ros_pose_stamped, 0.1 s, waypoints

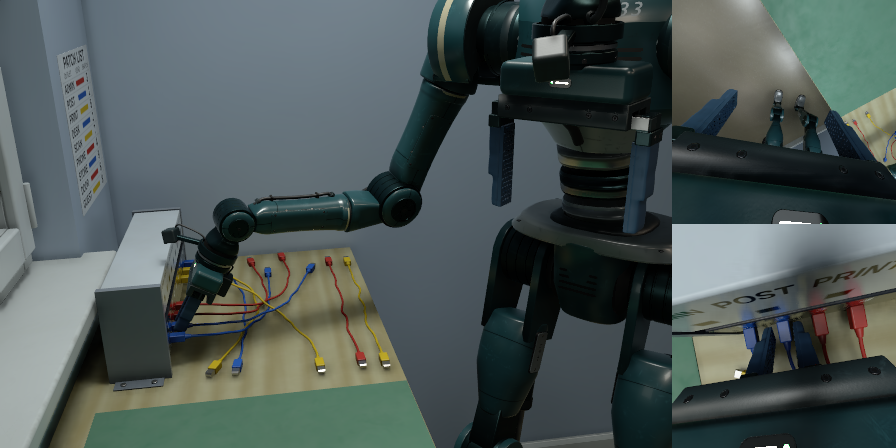R 470 -526 62, 39 -32 -86, -63 -78 0, 24. L 523 181 427, 0 0 -100, 0 -100 0, 110. Base. Camera 1074 430 615, -68 -65 -33, -68 73 -4
right_pose: {position: {x: 0.4701, y: -0.5258, z: 0.0621}, orientation: {x: 0.909, y: -0.323, z: 0.247, w: 0.090}}
right_gripper: {position: 0.0237}
left_pose: {position: {x: 0.5235, y: 0.1808, z: 0.4266}, orientation: {x: 1.000, y: 0.000, z: 0.000, w: 0.000}}
left_gripper: {position: 0.1100}
base: {forward: 0.0000, left: 0.0000, turn_left: 0.000}

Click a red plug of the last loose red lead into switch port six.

right_pose: {position: {x: 0.4532, y: -0.5215, z: 0.0769}, orientation: {x: 0.909, y: -0.326, z: 0.246, w: 0.090}}
left_pose: {position: {x: 0.5239, y: 0.1804, z: 0.4264}, orientation: {x: 1.000, y: 0.000, z: 0.000, w: 0.000}}
base: {forward: 0.0001, left: -0.0002, turn_left: 0.000}
